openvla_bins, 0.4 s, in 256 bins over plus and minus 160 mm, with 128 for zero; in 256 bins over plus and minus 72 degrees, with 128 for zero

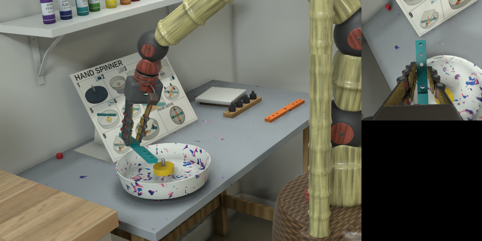R -134 43 1537, -23 85 48, 90 -1 43, 25. Base. Camera 703, -8 -93 -35

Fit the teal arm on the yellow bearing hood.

176 138 115 137 144 118 0 128 128 128
